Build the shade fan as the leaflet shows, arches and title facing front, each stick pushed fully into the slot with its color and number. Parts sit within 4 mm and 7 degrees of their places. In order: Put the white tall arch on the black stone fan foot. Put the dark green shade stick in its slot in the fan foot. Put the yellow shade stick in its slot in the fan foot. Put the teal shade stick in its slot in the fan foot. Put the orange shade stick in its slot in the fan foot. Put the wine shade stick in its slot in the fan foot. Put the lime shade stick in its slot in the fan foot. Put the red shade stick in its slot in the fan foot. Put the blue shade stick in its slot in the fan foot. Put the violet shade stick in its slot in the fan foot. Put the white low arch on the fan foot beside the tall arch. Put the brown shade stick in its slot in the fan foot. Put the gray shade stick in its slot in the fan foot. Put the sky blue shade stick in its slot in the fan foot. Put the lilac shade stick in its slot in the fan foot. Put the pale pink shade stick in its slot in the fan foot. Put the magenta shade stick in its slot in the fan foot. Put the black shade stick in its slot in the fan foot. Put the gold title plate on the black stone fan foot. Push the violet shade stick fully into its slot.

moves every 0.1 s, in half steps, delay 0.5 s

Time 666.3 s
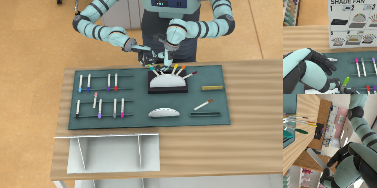C555 R495837520529549418595475519001t516528591i515546592m506537557e410841597 L501822511436570531469439573015t513475604i520447605m505447605e578809552

L497498508496500498500
L490500515491500491500
R502496502 L484504518485500488500
L478510520483500488500
L478518518487500490500
L480522514
L487520509
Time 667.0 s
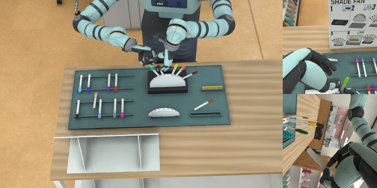C555 R496837520529549418595475519001t516528591i515546592m506537557e410841597 L500823512438573529467442575015t513475604i520447605m505447605e578809552

hold
hold
hold
hold
hold
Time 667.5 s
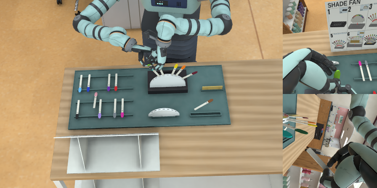C555 R495837520529549418595475519001t516528591i515546592m506537557e411841597 L494829515443579522463452580015t513475604i520447605m505447605e575810552

Lt500498500i499503499m499503499
Lt500497500
Lt500496500i499503499m499503499
Lt500496500i499503499m499503499
Lt500496499i499503499m499503498
Lt501495499i499503499m500503499
Rt499503498 Lt501495499i500503499m500503499
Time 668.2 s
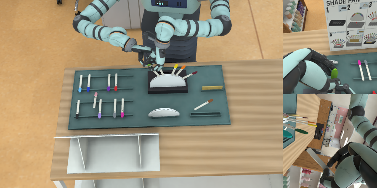C555 R496837520529549418595475519001t516528591i515546592m506537557e411841597 L494829515443579522464452580011t513473604i519449604m504449604e575810552

Li500503498m500503498
Lt501496499i500503499m500503498
Lt500495499i499503499
Li499503498m500503498
Li499503498
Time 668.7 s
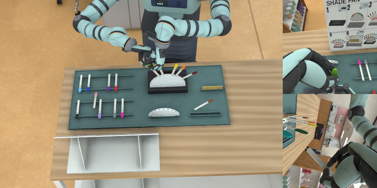C555 R496837520529549418595475519001t515528591i515546592m506537557e411841597 L494829515443579522464452580001t513467603i518453603m504453602e575810552

Rt499502499i500498499
Rt500501500i500499500 Li500503499
Rt500499500i500501500 Lm501502499
Rt500495500i499507500m500500502
Rt500493501i499510500m500499503
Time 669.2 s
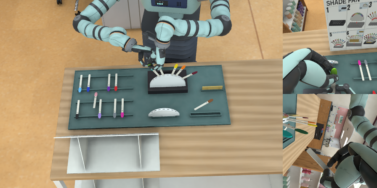C555 R496837520529549418595475519001t515528591i516546592m506537557e411841597 L494829515443579522464451580000t513466604i517454602m503455601e575810552

Rt500496500m500500504
Rm500500504
hold
R502496504
R498490516
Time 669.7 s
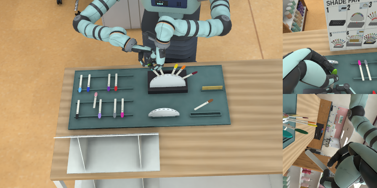C555 R496837520529549418595475519008t515524591i515553592m506536559e411841597 L494829515443579522464452580000t513466604i518455602m504455601e575810552

R493482527
R488480535504500500500
R481482542512500503500 L504496502498502500500
R462500548523502509500 L514492504494506503500
R441522554533502512500 L528484503487508509500
